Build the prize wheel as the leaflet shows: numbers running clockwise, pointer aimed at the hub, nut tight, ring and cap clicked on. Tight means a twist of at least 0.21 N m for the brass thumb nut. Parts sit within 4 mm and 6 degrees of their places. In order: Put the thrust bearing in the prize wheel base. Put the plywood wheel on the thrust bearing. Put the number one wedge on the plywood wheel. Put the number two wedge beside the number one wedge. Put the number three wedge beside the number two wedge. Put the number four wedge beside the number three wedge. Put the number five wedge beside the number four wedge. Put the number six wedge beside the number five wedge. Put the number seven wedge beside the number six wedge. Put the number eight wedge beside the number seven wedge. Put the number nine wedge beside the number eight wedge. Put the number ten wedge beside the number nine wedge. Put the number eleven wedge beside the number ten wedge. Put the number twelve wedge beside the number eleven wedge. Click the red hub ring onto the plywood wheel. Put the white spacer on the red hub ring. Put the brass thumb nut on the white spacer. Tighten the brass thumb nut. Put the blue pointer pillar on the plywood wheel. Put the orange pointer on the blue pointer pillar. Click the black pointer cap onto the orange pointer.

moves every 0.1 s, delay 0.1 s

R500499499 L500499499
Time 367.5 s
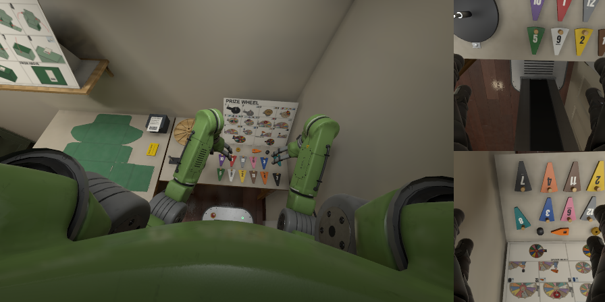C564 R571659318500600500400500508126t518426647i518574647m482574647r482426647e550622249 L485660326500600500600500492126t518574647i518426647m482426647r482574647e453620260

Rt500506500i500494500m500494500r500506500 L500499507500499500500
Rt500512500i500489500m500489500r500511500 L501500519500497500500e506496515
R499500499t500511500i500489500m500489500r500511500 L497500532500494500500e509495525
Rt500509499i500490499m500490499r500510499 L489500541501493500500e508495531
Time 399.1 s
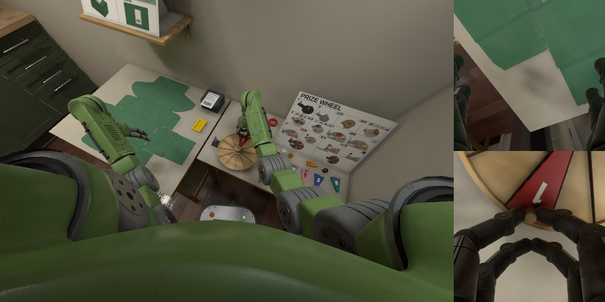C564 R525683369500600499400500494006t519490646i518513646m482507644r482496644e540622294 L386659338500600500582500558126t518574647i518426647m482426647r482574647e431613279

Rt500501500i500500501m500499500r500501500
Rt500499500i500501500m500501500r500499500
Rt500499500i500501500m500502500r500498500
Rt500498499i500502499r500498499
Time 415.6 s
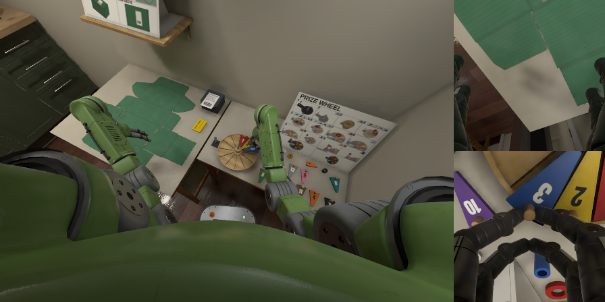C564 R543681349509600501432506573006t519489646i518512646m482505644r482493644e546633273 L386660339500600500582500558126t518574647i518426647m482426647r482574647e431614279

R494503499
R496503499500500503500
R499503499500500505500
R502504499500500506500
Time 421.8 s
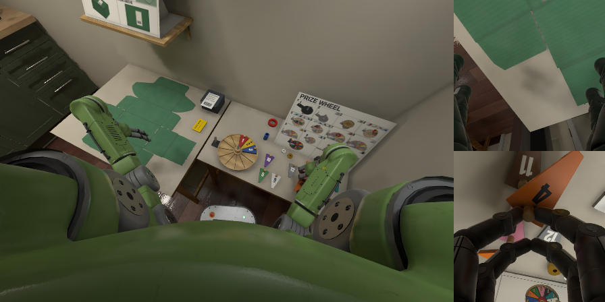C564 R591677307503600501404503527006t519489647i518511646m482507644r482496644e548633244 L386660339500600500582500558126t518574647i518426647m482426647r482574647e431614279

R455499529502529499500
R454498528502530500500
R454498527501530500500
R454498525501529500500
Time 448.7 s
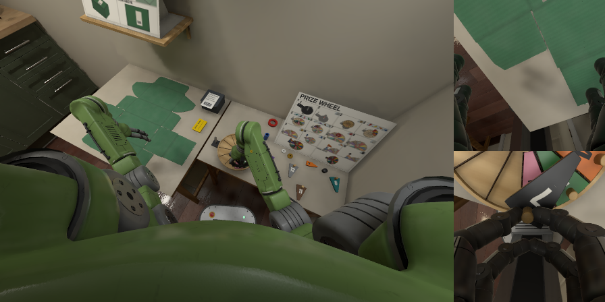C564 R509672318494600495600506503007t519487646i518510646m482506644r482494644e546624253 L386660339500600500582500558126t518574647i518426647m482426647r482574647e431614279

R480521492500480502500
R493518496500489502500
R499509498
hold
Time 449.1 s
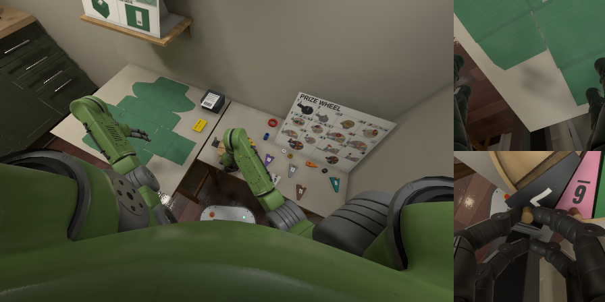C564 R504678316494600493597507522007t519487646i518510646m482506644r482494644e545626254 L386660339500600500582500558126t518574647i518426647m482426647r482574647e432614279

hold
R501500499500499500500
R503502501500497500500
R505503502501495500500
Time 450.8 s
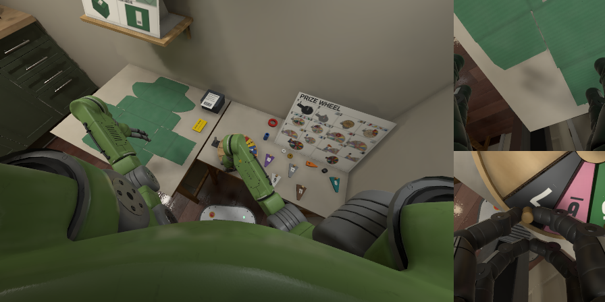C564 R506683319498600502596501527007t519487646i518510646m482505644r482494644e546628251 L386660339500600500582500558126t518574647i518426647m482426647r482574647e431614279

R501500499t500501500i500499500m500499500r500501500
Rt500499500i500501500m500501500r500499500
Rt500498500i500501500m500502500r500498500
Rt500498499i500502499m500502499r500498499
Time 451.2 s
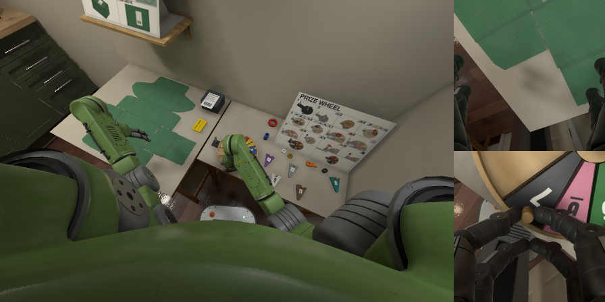C564 R506684319498600502596501527010t519485646i518512647m482507644r482492644e546628251 L386660339500600500582500558126t518574647i518426647m482426647r482574647e431614279

Rt500498500i500503500m500503500r500497500
Rt500492500i500510500m500511501r500490501
R501492499500503500500t500494500m500512502r500489502
R503479499500507500500t500496500i500507500m500510502r500490502
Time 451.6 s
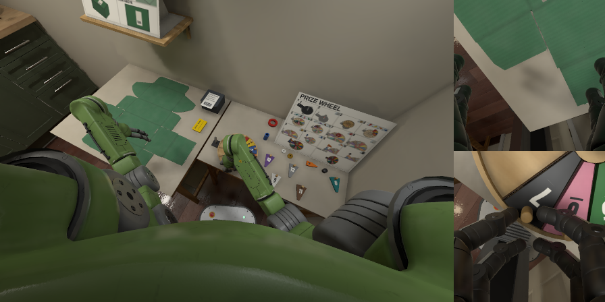C564 R506683319498600502597501525024t519479646i518519647m482516645r482484645e546628251 L386660339500600500582500558126t518574647i518426647m482426647r482574647e431614279

R514472501500517500500m500506501
R532473504500529500500r500496501
R546483505500538499500
R553493505500541499500
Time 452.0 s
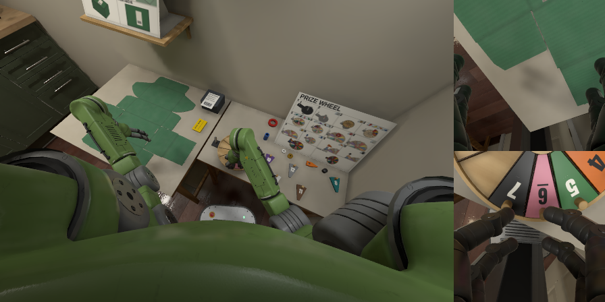C564 R517673320499600503599501489028t519478646i518522647m482522646r482478646e548626249 L386660339500600500582500558126t518574647i518426647m482426647r482574647e432614279

R555500504499542499500
R556503504499542500500
R556504503499542499500
R556504502500542499500
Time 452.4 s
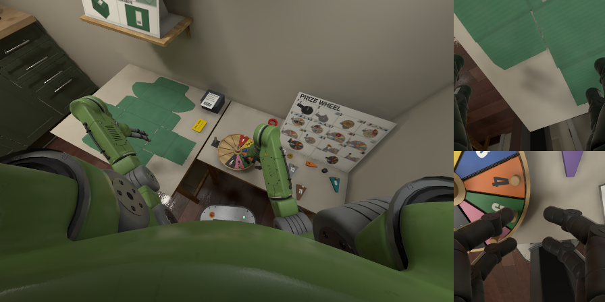C564 R536673322499600502581502441028t519478646i518522647m482522646r482478646e549626247 L386660339500600500582500558126t518574647i518426647m482426647r482574647e431614279

R556504500500542499500
R557503500500541499500
R557504499499541499500
R557504498499542499500
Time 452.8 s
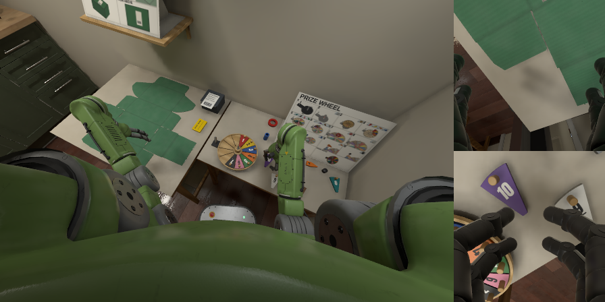C564 R562675322500600501527501404028t519478646i518522647m482522646r482478646e550629247 L386660339500600500582500558126t518574647i518426647m482426647r482574647e431614279

R557504497500542499500
R556503496500541499500
R556504495500542499500
R556504494499542499500
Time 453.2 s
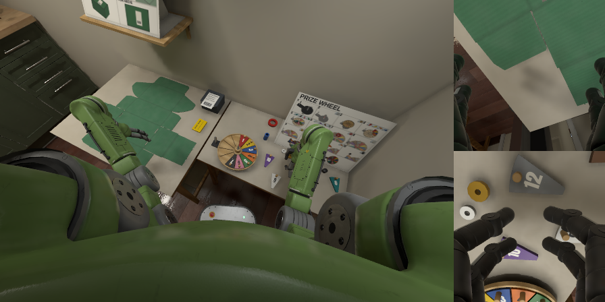C564 R584676321500600500469500405028t519478646i518522647m482522646r482478646e552630252 L386660339500600500582500558126t518574647i518426647m482426647r482574647e431614279

R556504493500542499500
R556503492500542499500
R556503491500542500500
R556503490500541500500
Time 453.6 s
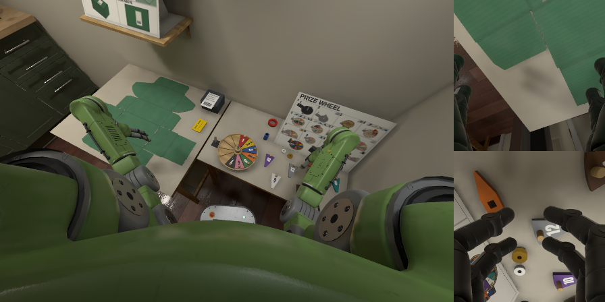C564 R604678318500600500425500433028t519478646i518522647m482522646r482478646e558631257 L385660339500600500582500558126t518574647i518426647m482426647r482574647e431614279

R555504489500541499500
R555503488500541499500
R554503487500541499500
R552504487500540499500
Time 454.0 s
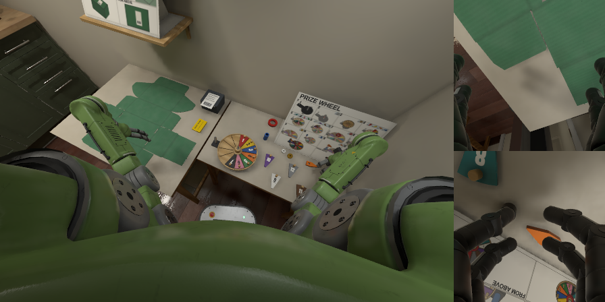C564 R629679313499600500400499493028t519478646i518522647m482522646r482478646e572630265 L385660339500600500582500558126t518574647i518426647m482426647r482574647e431614279

R544507488500534499500
R532510491500525499500
R518509494500514499500
R507504497
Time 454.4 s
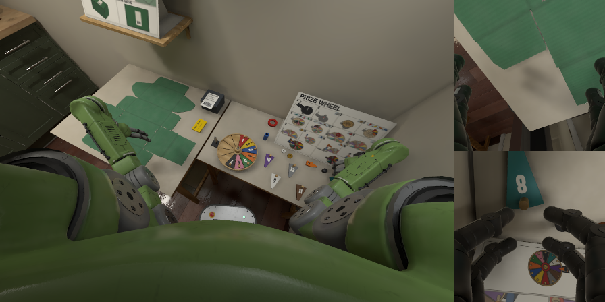C564 R643683310499600500405499531028t519478646i518522647m482522646r482478646e580629267 L385660339500600500582500558126t518574647i518426647m482426647r482574647e431614279

hold
hold
hold
hold
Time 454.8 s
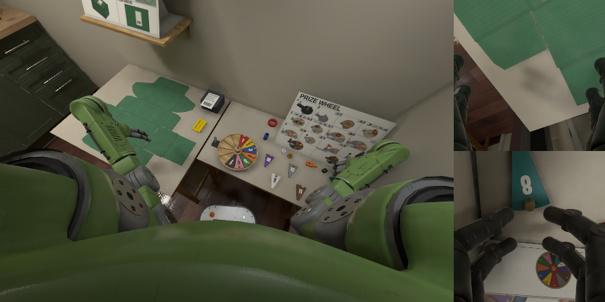C564 R644683309500600500405500531028t519478646i518522647m482522646r482478646e580629267 L385660339500600500582500558126t518574647i518426647m482426647r482574647e431614279

R500508499t500503500i500497500m500498500r500503500
R500515499t500504500i500495500m500496500r500505500
R499517499500501500500t500504500
R500513500t500504500i500495500m500496500r500505500
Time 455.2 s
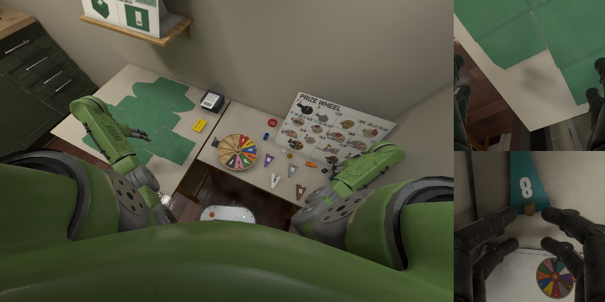C564 R644688309500600500405500532021t519482646i518518647m482519646r482481646e580630267 L385660339500600500582500558126t518574647i518426647m482426647r482574647e431614279

R500508499t500504500i500495500m500496500r500505500
Rt500504500i500495500m500496500r500505500
Rt500504500i500495500m500496500r500505500
R499499499t500504500i500495500m500496500r500505500
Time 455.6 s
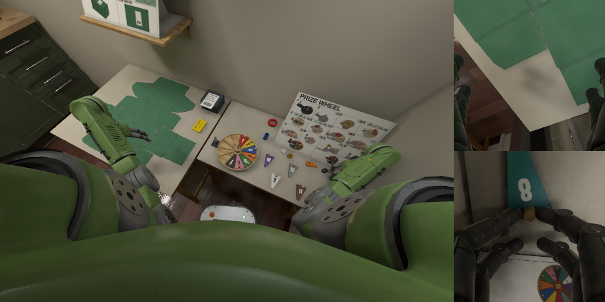C564 R644690309500600500405500532011t519486646i518513647m482514646r482487647e580630266 L385660339500600500582500558126t518574647i518426647m482426647r482574647e431614279

Rt500504500m500496500
Rt500501500i500498499m500499500r500501500
Rt500504498i500492497m500495498r500505498
Rt500509496i500486494m500490496r500511495
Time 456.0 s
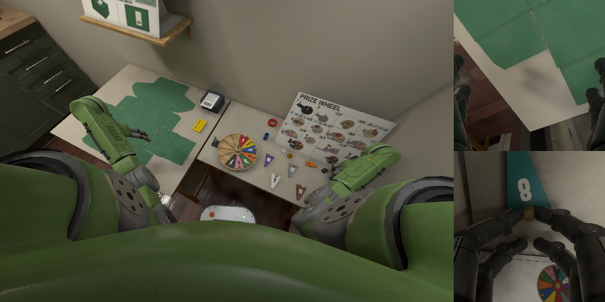C564 R644690309500600500405500532009t519487647i518512647m482511646r482491646e580630266 L385660339500600500582500558126t518574647i518426647m482426647r482574647e431614279

Rt500512495i500482492m500486494r500515493
Rt500511495m500490495r500511494
R499498499500499500500t500512495i500482492m500489495r500511495
R492490501500496500500
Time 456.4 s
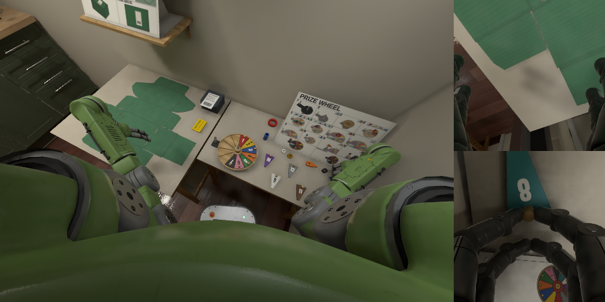C564 R643690309500600500405500531006t519488646i518511647m482507644r482495644e580630266 L385660339500600500582500558126t518574647i518426647m482426647r482574647e431614279

R482483503501493500500
R466482506501486500500
R453487508501480500500
R445491509500477500500
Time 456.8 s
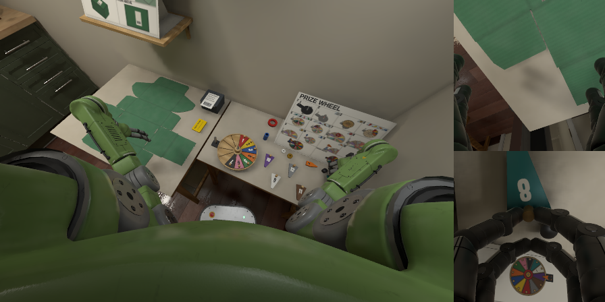C564 R634685311500600501402500518006t519488646i518511647m482507644r482495644e575631265 L385660339500600500582500558126t518574647i518426647m482426647r482574647e431614279

R444493510500477500500
R443494510501476501500
R444494509501476501500
R444494508501476501500
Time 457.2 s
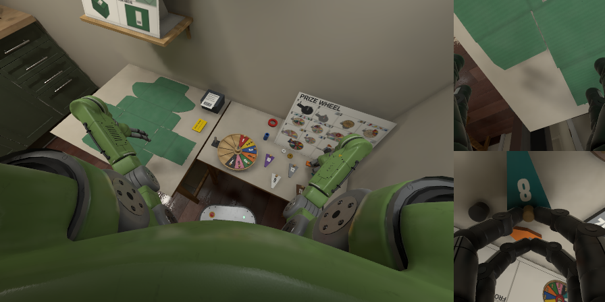C564 R608681316501600502402501480006t519488646i518511647m482507644r482495644e559634257 L385660339500600500582500558126t518574647i518426647m482426647r482574647e431614279

R444494508501476502500
R443494508500476502500
R443494508500476502500
R444494507501477501500
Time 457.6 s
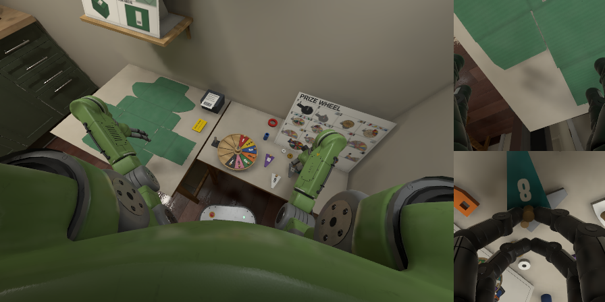C564 R588679319500600502412501452006t519488646i518511647m482507644r482495644e553634253 L385660339500600500582500558126t518574647i518426647m482426647r482574647e431614279

R444494506501477502500
R443494506501476502500
R443494506501476502500
R443494505500476502500
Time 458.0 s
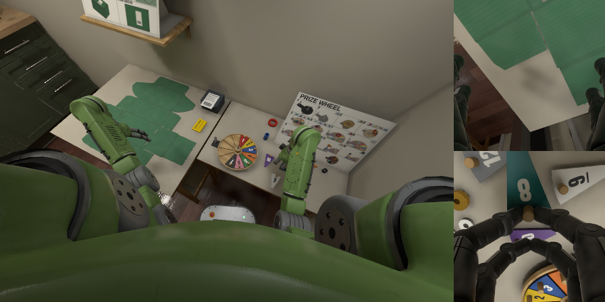C564 R565676322498600503432501426006t519488646i518511647m482507644r482495644e550633248 L386660339500600500582500558126t518574647i518426647m482426647r482574647e431614279

R444494505500476502500
R444494505500476502500
R443494504501476502500
R443494504501476502500
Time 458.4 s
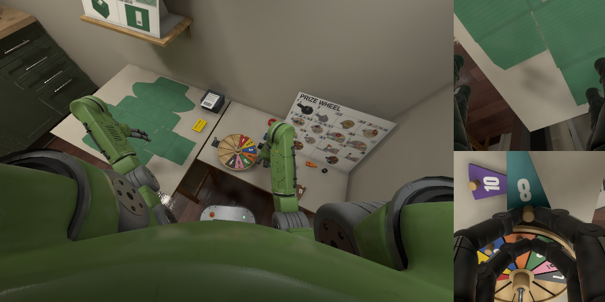C564 R539674325496600501465500406006t519488646i518511647m482507644r482495644e549632250 L386660339500600500582500558126t518574647i518426647m482426647r482574647e431614279

R443494503500476502500
R443493503500477502500
R443493502500477502500
R443493502500476503500
